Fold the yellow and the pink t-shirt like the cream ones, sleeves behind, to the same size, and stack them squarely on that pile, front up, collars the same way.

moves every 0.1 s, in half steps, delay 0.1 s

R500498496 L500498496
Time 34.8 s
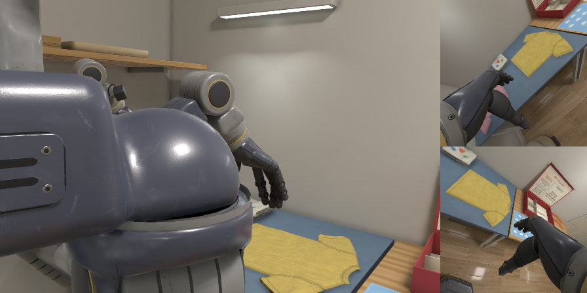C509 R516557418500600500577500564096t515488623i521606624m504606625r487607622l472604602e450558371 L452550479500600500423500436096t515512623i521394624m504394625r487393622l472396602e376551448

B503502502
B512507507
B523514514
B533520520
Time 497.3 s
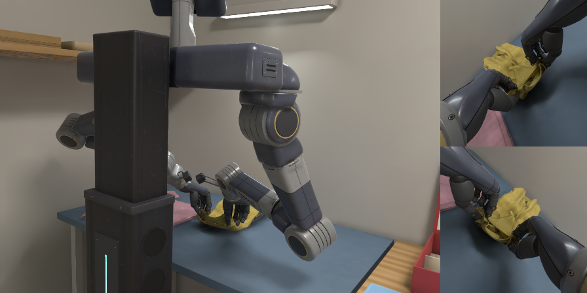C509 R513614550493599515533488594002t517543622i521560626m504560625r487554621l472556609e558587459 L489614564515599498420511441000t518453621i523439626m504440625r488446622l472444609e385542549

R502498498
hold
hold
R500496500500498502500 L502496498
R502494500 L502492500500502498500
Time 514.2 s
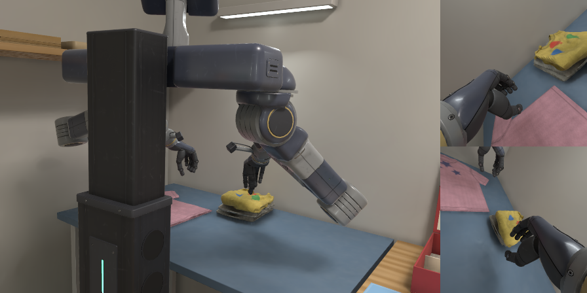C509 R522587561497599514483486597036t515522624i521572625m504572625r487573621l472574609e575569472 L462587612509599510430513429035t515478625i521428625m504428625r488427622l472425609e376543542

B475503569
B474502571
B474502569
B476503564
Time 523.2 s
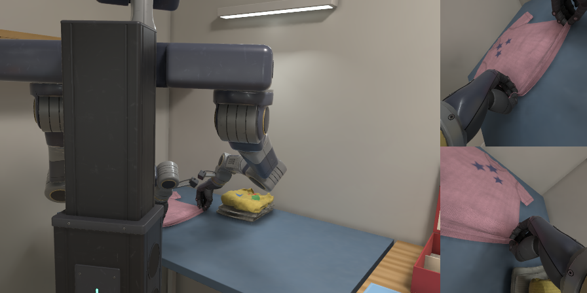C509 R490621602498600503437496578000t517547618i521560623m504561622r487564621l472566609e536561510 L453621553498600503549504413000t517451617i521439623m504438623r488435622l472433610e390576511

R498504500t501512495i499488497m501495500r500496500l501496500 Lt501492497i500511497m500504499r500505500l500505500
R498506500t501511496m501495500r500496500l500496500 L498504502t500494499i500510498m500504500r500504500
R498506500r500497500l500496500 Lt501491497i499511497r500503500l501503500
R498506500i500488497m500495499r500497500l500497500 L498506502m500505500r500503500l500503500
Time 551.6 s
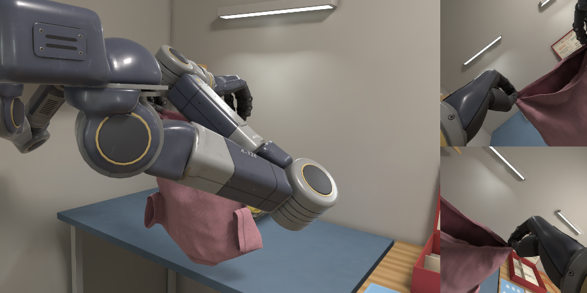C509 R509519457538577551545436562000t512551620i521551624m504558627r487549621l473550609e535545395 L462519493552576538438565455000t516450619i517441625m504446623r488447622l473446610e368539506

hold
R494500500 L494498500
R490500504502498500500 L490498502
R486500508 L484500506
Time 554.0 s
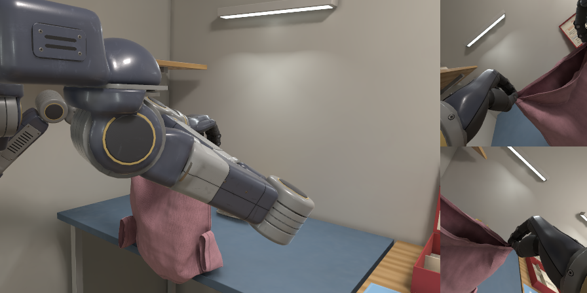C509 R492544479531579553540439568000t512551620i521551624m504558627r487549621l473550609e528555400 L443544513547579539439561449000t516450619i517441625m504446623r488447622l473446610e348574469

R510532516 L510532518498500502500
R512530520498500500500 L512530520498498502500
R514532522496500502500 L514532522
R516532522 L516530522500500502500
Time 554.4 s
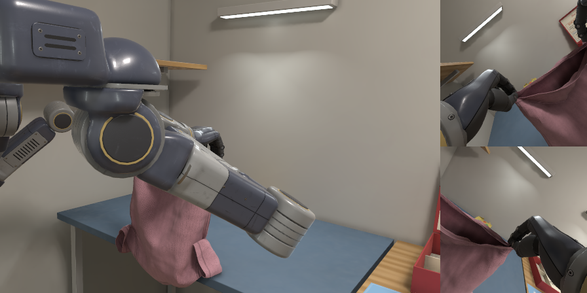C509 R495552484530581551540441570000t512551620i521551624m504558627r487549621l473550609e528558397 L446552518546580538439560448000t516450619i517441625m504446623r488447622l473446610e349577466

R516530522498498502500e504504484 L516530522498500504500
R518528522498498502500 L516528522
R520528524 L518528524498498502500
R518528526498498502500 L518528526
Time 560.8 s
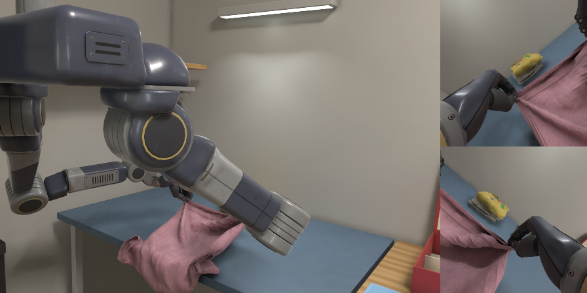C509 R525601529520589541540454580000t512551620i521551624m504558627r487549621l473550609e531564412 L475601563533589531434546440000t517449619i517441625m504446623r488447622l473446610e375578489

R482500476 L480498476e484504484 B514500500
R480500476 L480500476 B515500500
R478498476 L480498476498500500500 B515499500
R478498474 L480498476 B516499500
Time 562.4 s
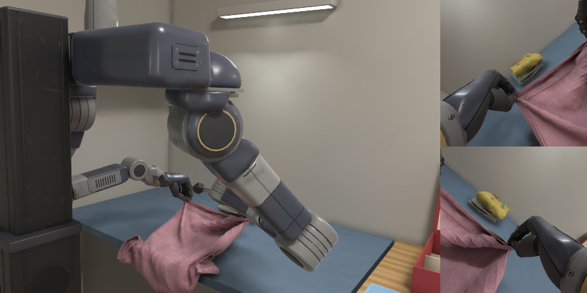C509 R525601529520589541539454580000t512551620i521551624m504558627r487549621l473550609e546574419 L475601563533589531435545439000t517449619i517441625m504446623r488447622l473446610e381585484

R480498476 L480500476 B516500500
R480500476 L480498474 B515500500
R480500476 L480498476e472486486 B515499500
R480498476 L480498478e460476498 B514499500
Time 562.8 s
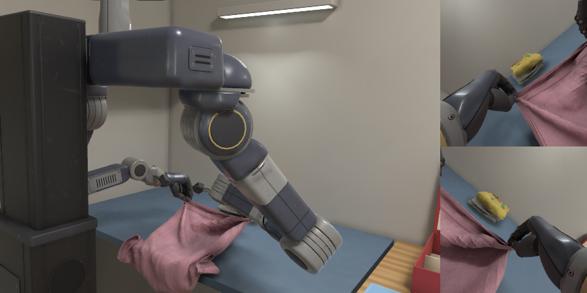C509 R525601529520589541540454580000t512551620i521551624m504558627r487549621l473550609e549576422 L475601563534589531435545439000t517449619i517441625m504446623r488447622l473446610e381583485

R482498478 L480498478e452466510 B514499500
R484500478 L482500478e448460518 B513499500
R484500480 L484500480e450456522 B513500501
R484500480 L484498480e456456522 B512500501
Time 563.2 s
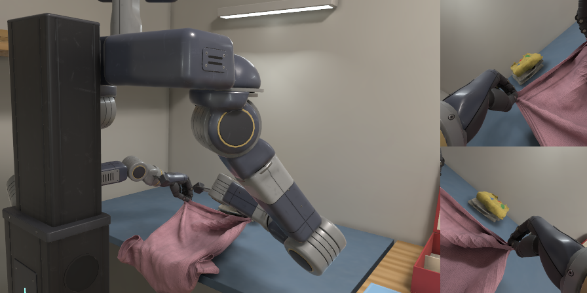C509 R525601529520589541539454580000t512551620i521551624m504558627r487549621l473550609e551578424 L475601563533589531435545439000t517449619i517441625m504446623r488447622l473446610e374575492

R484498482 L484498482e462460520 B511500500
R486498482 L486498482e468464516 B511499500
R488498482 L488498482e474466514 B510499500
R490500484 L490500484e478468512 B509499500
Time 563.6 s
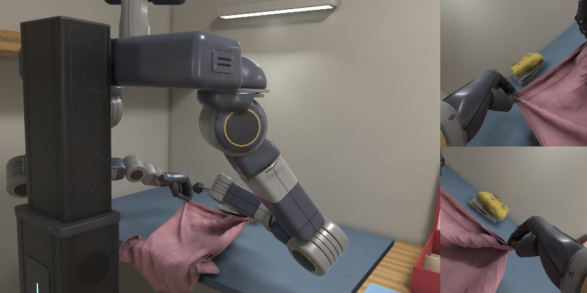C509 R525601529520589541539454580000t512551620i521551624m504558627r487549621l473550609e554579426 L475601563533589531435545439000t517449619i517441625m504446623r488447622l473446610e370567499

R490500486 L490500486e480472512 B508500500
R488498488 L490498488e482474512 B507500500
R490498488 L490498488e486478508 B506500500
R492498488 L492498488e490482506 B506500500
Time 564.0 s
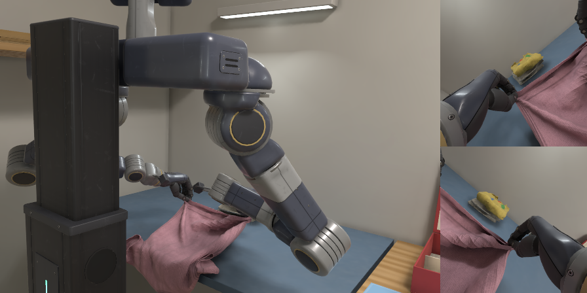C509 R525601530520589541539454580000t512551620i521551624m504558627r487549621l473550609e555580427 L475601563533589530435545439000t517449619i517441625m504446623r488447622l473446610e368561503

R494500490 L494498490e492484506 B505500500
R496500494 L496500494e494488506 B504500500
R498498494 L496500494e496492504 B503500500
R498498494 Le496494504
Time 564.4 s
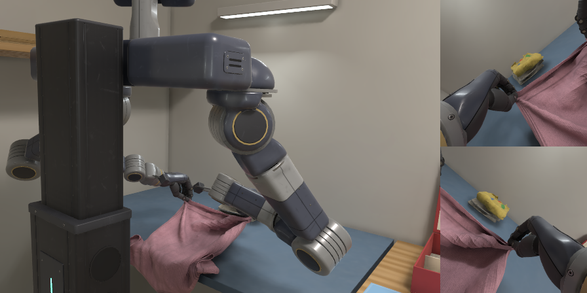C509 R525601530520589541540454580000t512551620i521551624m504558627r487549621l473550609e556580428 L475601564533589530435545439000t517449619i517441625m504446623r488447622l473446610e368558505

L498498496
hold
hold
hold
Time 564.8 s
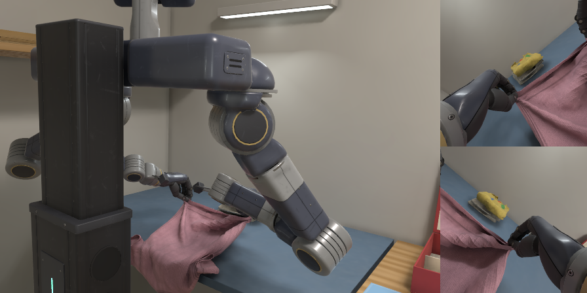C509 R525601530520589541539454580000t512551620i521551624m504558627r487549621l473550609e556580428 L475601563533589530435545439000t517449619i517441625m504446623r488447622l473446610e367558505

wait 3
R502500500 L502500500
R504502502498502502500 L506502504500502502500
R506506508496502502500 L510506510498500504500
R510508512496502502500 L512510514496498504500
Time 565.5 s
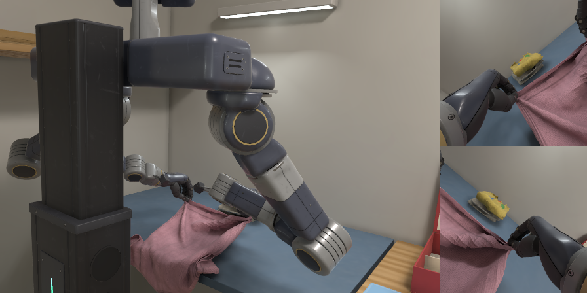C509 R526602531520590539541456580000t512551620i521551624m504558627r487549621l473550609e555580429 L476602565532590530434544439000t517449619i517441625m504446623r488447622l473446610e369558508

R514510514494502502500 L514510514496500504500
R516510516494502504500 L514510516496500506500
R516512518494502504500 L514510518496498506500
R516512518492500504500 L516510518494498506500
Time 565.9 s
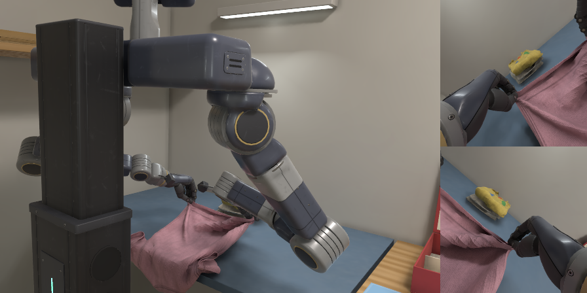C509 R529605535518592535543461581000t512551620i521551624m504558627r487549621l473550609e555580432 L479605569528592527433539437000t517449619i517441625m504446623r488447622l473446610e372557517

R516510518492500504500 L516510518494498506500
R516510518494502504500 L516510518496498506500
R516510518494502504500 L516512518496498506500
R516512518492502504500e510486524 L516510520494498506500
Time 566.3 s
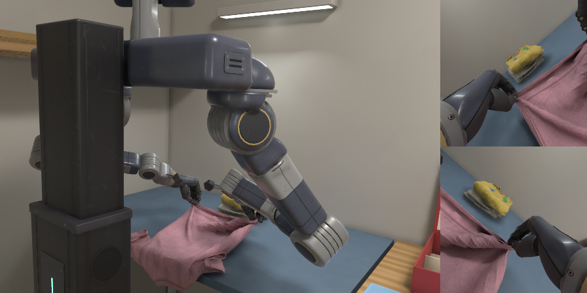C509 R532607539516594529544467583000t512551620i521551624m504558627r487549621l473550609e556578436 L482607573524594523432533435000t517449619i517441625m504446623r488447622l473446610e377556526

R516512518492502506500 L516510520494498508500
R518510520492502506500 L516510518494498508500
R518510520492500504500 L516510518494498506500
R516510518492500504500 L516510520494498506500
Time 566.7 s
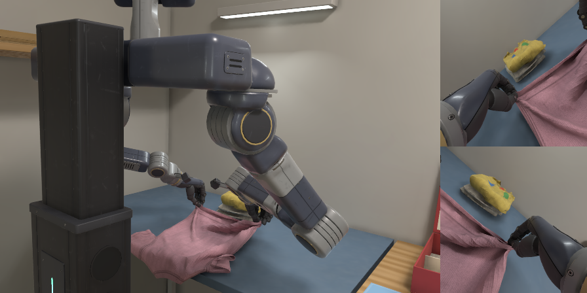C509 R536611544512597522546475585000t512551620i521551624m504558627r487549621l473550609e558575442 L486611578518597518431525432000t517449619i517441625m504446623r488447622l473446610e383553534

R516510518490502506500 L514510520492498508500
R516510520490502506500 L514510520492498508500e534468544
R516510520492500504500 L514510520492498508500e536472540
R516510518492500504500 L514508520492498508500i503520492e534476534
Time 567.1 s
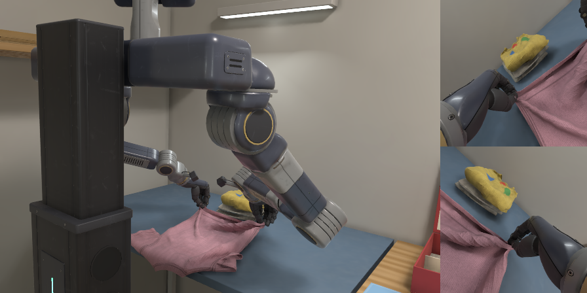C509 R539613548509598515548482586000t512551620i521551624m504558627r487549621l473550609e559572447 L489613582513598513431518430000t517449619i517441625m504446623r488447622l473446610e390547543

R514506516492502506500 L514506518494498508500
R512506514492502506500 L512506514496498506500m500506498r500501500
R510504510494500504500 L508504510496498504500
R504502506 L506502506496500504500
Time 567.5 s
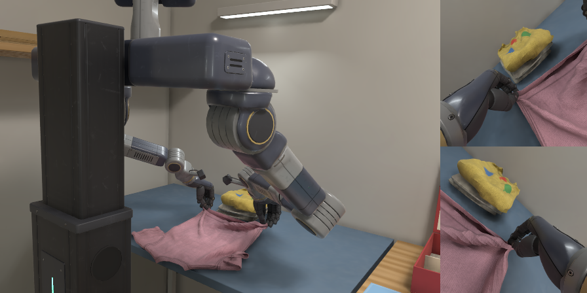C509 R542615552504600508549491587000t512551620i521551624m504558627r487549621l473550609e559569452 L492615587507600507431510428000t520449619i523441625m504451622r488448622l473446610e396544548

R502500502 Lt500480489i497521492r500501500l500501500
L500498498
R500498498500500500500 Li498521491m500502499
Lt501479488i499522491r500501500l500501500
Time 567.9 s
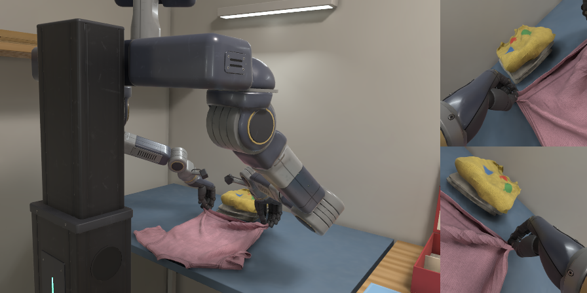C509 R542615553504600508549491587000t512551620i521551624m504558627r487549621l473550609e559569452 L492615587506600506431509428000t518448619i520441626m504451622r488448622l473447610e397543549

Li498523490
Lr500501500
hold
Lm501503499
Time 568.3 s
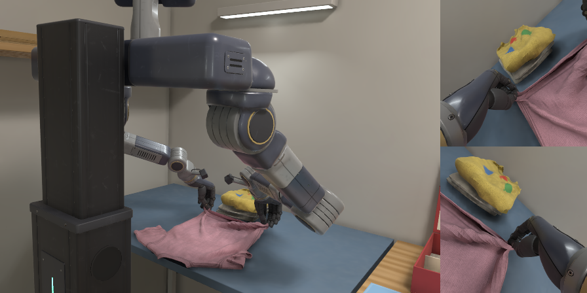C509 R542615553504600508549491587000t512551620i521551624m504558627r487549621l473550609e559569452 L492615587506600506431509428000t518446619i523441626m504451622r488449622l473447610e397543549

Ll500501500
hold
hold
R500502496502500500500 L500502498502500498500
R500506494504500498500 L498506498504500496500
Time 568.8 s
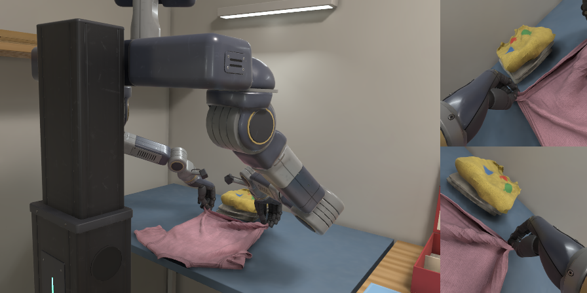C509 R542616553505600508549490587000t512551620i521551624m504558627r487549621l473550609e559569452 L492616587507600507431509428000t518446619i524442626m504451622r488450622l473448610e396544549

R500508494506502496500 L496508498506498494500
R502510496506502496500 L496510498506498494500
R502510496506500496500 L496510498506500496500
R500508494506500496500 L498508498506500496500i495522491
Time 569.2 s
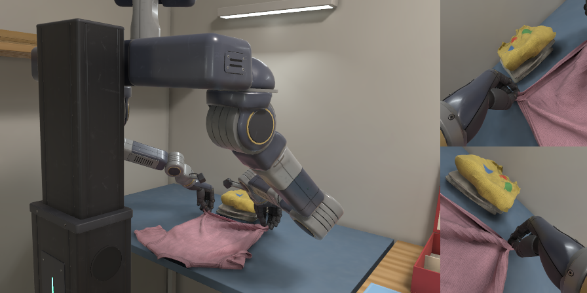C509 R542618552508599513549485586000t512551620i521551624m504558627r487549621l473550609e558571450 L491618587510599511432515428000t518446619i524442626m504451622r488450622l473448610e394549545

R498506494t506517490i499488494m501488494r500501500l500502500 L498504498504500496500t501486491i496520492m500502499r500499500l500499500
Rt505503498i500497498m500494496r500506500l499506500 Lt498500499i495511495m500496501r500495500l500495500
R502498498t503487504i501506501m500500498r500511501l499508500 Lt497516505i493499499m500490503r500493500l499490500
Rt503482505i501509501m500502498r500510500l500510500e506494504 Lt497521506i496495500m500489503r500493499l500494500
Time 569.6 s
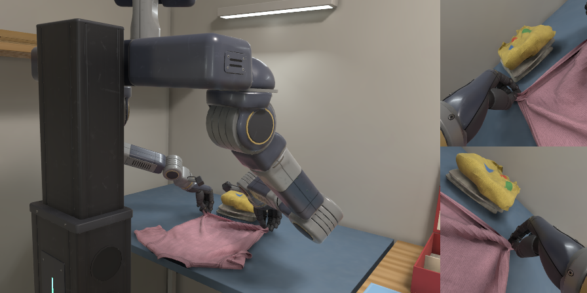C509 R542619552508599514549484586000t512550619i521553624m503558627r487554622l472555609e557572449 L491619587512598512432517429000t517446618i524443625m504450622r488446622l472444610e393551543

Rt504480505i500509501m501502498r500507500 Lt498525507i497496500m500488504r500494500l500494500
Lt499523505i497498500m500491502l500497500
Rt500496501i500501501l500502500 Lt500507501i498499500m500498500
Rt499499500i500501500m500502501r500502500l500502500 Lt500499500r500498500l500498500
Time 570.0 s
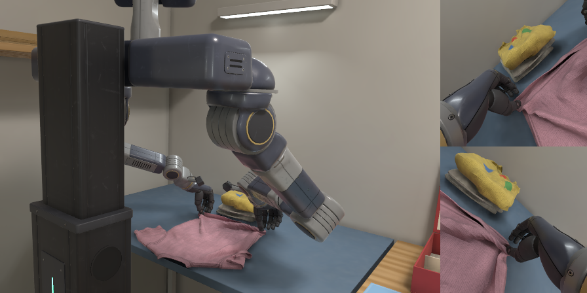C509 R542619552508599514549483586015t516531624i521561625m504560625r487561622l472562609e558572449 L491619588512598512432517428018t515471625i521439625m504437626r488440622l472438610e393551544

Rl500502500 Lt500497500i500499500m500501500r500498500l500497500
Rt500501500 Lt500498500
R500498498t500498500i500502500m500502500r500502500l500503500 Lt500502500i501497500m500498500r500497500l500497500
Rr500502500 L500496496
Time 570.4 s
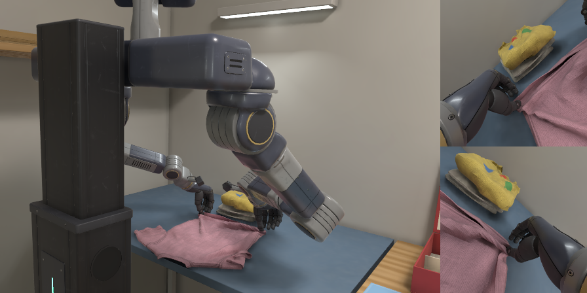C509 R542619552508599514549484586015t515532624i521562625m504562625r487563622l472565609e558572449 L491619588512598512432517428015t515469625i521438625m504438626r488438622l472435610e393551544

hold
Lt500500499
Rt500498500i500502500m500502500r500502500l500502500 Lt500502500i500498500m500498500r500498500l500498500
R500496498 L500498498t500502500
Ri500502500
hold
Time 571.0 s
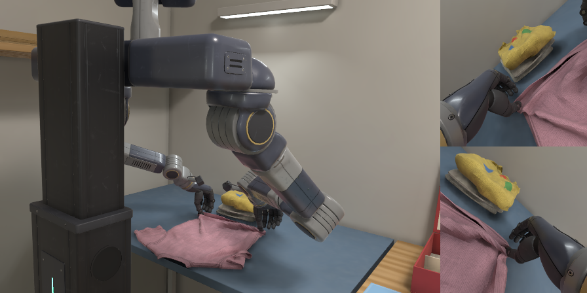C509 R542618552508599514549484586021t515529624i521565625m504565625r487566622l472568609e558572449 L491618587512598512432517428021t515471624i521435625m504435625r488434622l472432610e393551544

Le502512494
Le500538476
L500498498e502560462
Le506566456
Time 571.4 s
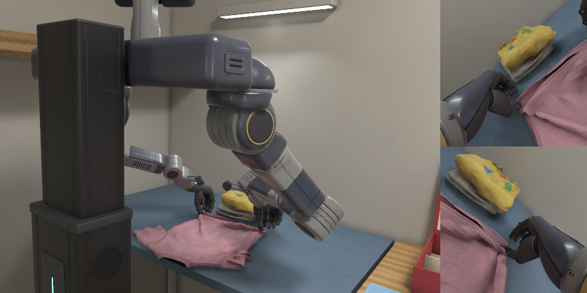C509 R542618552508599514549484586022t515528624i521565625m504565625r487566622l472568609e558571449 L491618587512598512432517428022t515472625i521435625m504435625r488434622l472432610e393559538

Le512564454
Le518562452
Le524560450
Le530556450
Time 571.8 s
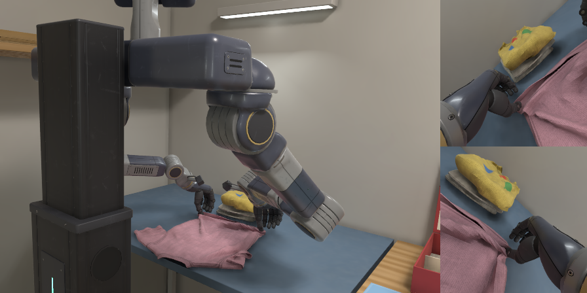C509 R542618552508599514549484586022t515528624i521565625m504565625r487566622l472568609e558571449 L491618587512598512432517428022t515472625i521435625m504435625r488434622l472432610e396573527

Le536554450
Rt500498500i500502500m500502500r500502500l500502500 Lt500502500i500498500m500498500r500498500l500498500e538548454
Le528530470
hold
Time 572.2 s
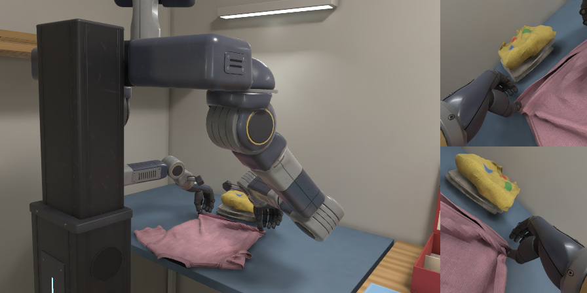C509 R542618552508599514549484586024t515528624i521566625m504566625r487567622l472569609e558572449 L491618587512598512432517428024t515472624i521434625m504434625r488433622l472431610e403582518

hold
R500498498 L500496498
R500494498 L500492498
R500490498 L500488498
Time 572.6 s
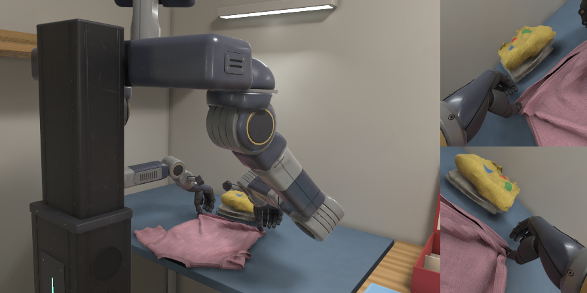C509 R542618552508599514549484586026t515527624i521567625m504567625r487568622l472570609e558571449 L491618587512598512432517429026t515473624i521433625m504433625r488432622l472430610e404582518

R500490496 L500486498
R500490498 L500486498
R500490498 L500488498
R500490498 L500488498
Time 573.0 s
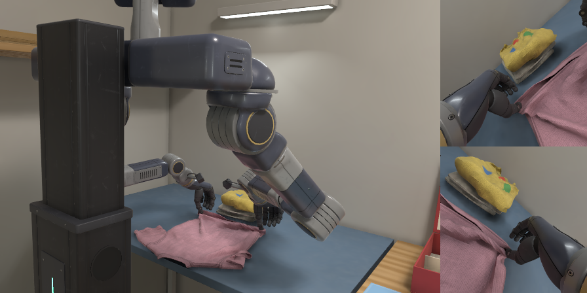C509 R542616552508599514549484586026t515527624i521567625m504567625r487568622l472570609e559571450 L491615587512598513432517429026t515474624i521433625m504433625r488432622l472430610e403582519

R500490498 L500488496
R500488498 L500488496500502500500
R500486498502498500500 L498486498500504500500
R500488498 L498486498500504500500
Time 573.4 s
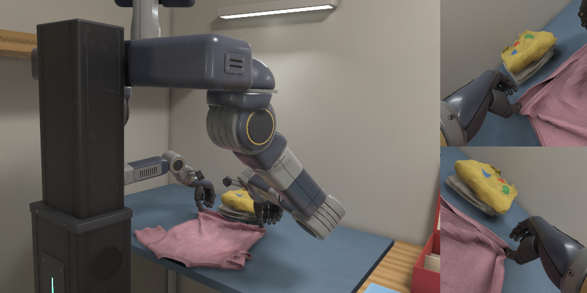C509 R542614552508599514549483586026t515527624i521567625m504567625r487568622l472570609e559571449 L491613587512598512432517429026t515474624i521433625m504433625r488432622l472430610e403581520

R500488498500498500500 L500488498500504500500
R500486498 L500488498500504500500
R500488498500498500500 L500488498500504500500
R500488496 L500488498500504500500
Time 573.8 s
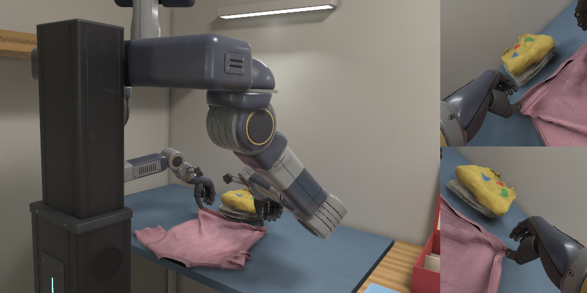C509 R542611552508599515548483586026t515527624i521567625m504567625r487568622l472570609e560570450 L491610587513599512429517431026t515474624i521433625m504433625r488432622l472430610e402580521

R500488496500496500500 L500488498502506500500
R498488496500494500500 L498488498500508500500
R498488494500494500500 L498490498500510500500
R500488494500492500500 L498490500500510500500
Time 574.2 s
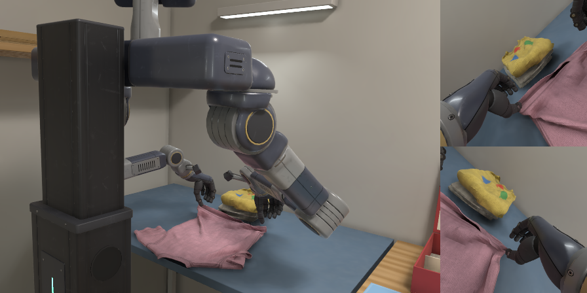C509 R542609551508599515544483588026t515527624i521567625m504567625r487568622l472570609e561569449 L491608587513598511425517436026t515474624i521433625m504433625r488432622l472430610e400578523

R500488496500492500500e512488498 L498490500500508502500
R498488496500492500500 L498490498500508502500
R498488494498492500500 L498490498500510500500
R498490492498494500500 L496490498500510500500
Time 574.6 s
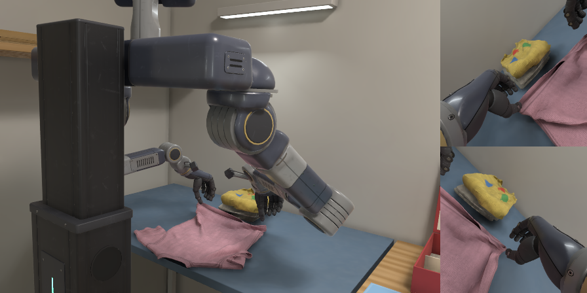C509 R542606551507599515538484591026t515527624i521567625m504567625r487568622l472570609e563567448 L491606588513599510421517442026t515474624i521433625m504433625r488432622l472430610e399575526

R498490492500494500500 L496490500500508500500
R496490492500494500500 L498492500500508500500
R496490492500492500500 L498492498500510500500
R498490492500492502500 L496492498500510500500
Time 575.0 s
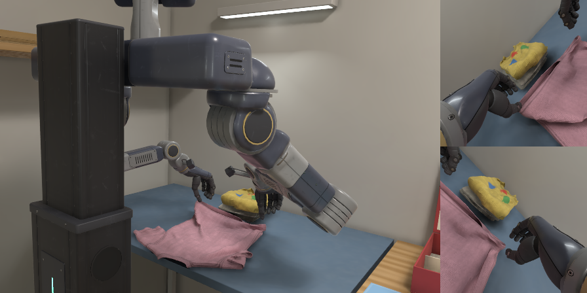C509 R541604550506599515535484592026t515527624i521567625m504567625r487568622l472570609e564567447 L490605588514599509417516446026t515474624i521433625m504433625r488432622l472430610e398573527

R498490492500494500500 L496492500500508502500
R496490492500494500500 L496492500500508502500
R496490490500494500500 L498492498500508500500
R496490490500494500500 L496494498500508500500
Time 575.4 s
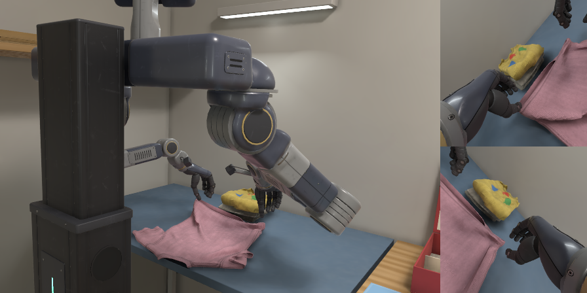C509 R541603548505599515530484594026t515527624i521567625m504567625r487568622l472570609e566566445 L489603588513599508414516452026t515474624i521433625m504433625r488432622l472430610e397571529

R496492490498494500500 L496494498500508500500
R496494490500494502500 L496494500500508500500
R496494490500492500500 L496494500500508500500
R496492490500492500500 L496494498500508500500
